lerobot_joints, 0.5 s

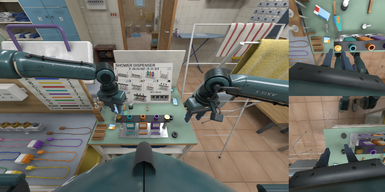R joints 91 60 -94 126 -92 87 55, 362 -223 185, 0 0 -100, -19 98 0, 46. L joints 108 37 -115 111 99 -72 55, 415 140 179, -1 1 -100, -26 -97 0, 26. Torso joints 452. Base. Head 0 44. Camera 112 0 565, 72 0 -69, 0 -100 0
{"right_j1.pos": 90.9, "right_j2.pos": 60.2, "right_j3.pos": -93.9, "right_j4.pos": 126.2, "right_j5.pos": -91.6, "right_j6.pos": 87.3, "right_j7.pos": 55.1, "right_grip.pos": 42, "left_j1.pos": 107.7, "left_j2.pos": 36.8, "left_j3.pos": -115.2, "left_j4.pos": 111.1, "left_j5.pos": 98.8, "left_j6.pos": -72.3, "left_j7.pos": 54.7, "left_grip.pos": 24, "t1.pos": 452.2, "forward.pos": 0.0, "left.pos": 0.0, "turn_left.pos": 0.0, "pan.pos": -0.1, "tilt.pos": 43.6}

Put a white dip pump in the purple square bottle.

{"right_j1.pos": 90.9, "right_j2.pos": 60.2, "right_j3.pos": -93.9, "right_j4.pos": 126.2, "right_j5.pos": -91.6, "right_j6.pos": 87.3, "right_j7.pos": 55.1, "right_grip.pos": 42, "left_j1.pos": 113.0, "left_j2.pos": 48.8, "left_j3.pos": -119.0, "left_j4.pos": 110.6, "left_j5.pos": 92.9, "left_j6.pos": -72.7, "left_j7.pos": 64.9, "left_grip.pos": 24, "t1.pos": 452.0, "forward.pos": 0.1, "left.pos": -0.1, "turn_left.pos": 0.0, "pan.pos": -0.2, "tilt.pos": 43.6}
